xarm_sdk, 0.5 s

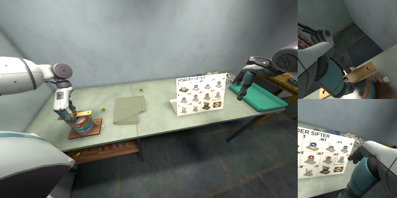R 751 -225 340, 0 0 -100, 100 0 0, 119, tips 21 -14 152, 30 130 154, 6 130 155. L 312 608 182, 2 2 -100, 81 59 2, 27, tips 21 -31 154, 29 -78 155, 5 -79 154. Base. Head 25 45. Camera 176 34 672, 65 30 -70, 42 -91 0
right.set_servo_cartesian([751.0, -225.3, 339.7, 180.0, 0.0, 90.0])
right.set_gripper_position(850)
right.move_thumb(21.3, -13.6, 151.9)
right.move_index(29.9, 129.6, 153.6)
right.move_middle(5.8, 130.3, 154.5)
left.set_servo_cartesian([312.3, 608.3, 181.6, 178.7, -0.3, 125.9])
left.set_gripper_position(193)
left.move_thumb(21.3, -31.3, 153.5)
left.move_index(29.4, -78.2, 155.4)
left.move_middle(5.4, -79.3, 154.3)
base.move(0.0, 0.0, 0.0)
head.move(24.6, 44.6)

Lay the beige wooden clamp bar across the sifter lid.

right.move_thumb(21.2, -13.5, 151.9)
left.set_servo_cartesian([312.3, 608.3, 175.3, 178.7, -0.2, 125.9])
left.set_gripper_position(89)
left.move_thumb(22.3, -46.3, 150.4)
left.move_index(29.1, -68.2, 152.7)
left.move_middle(5.7, -75.5, 153.1)
base.move(-0.1, 0.0, 0.0)
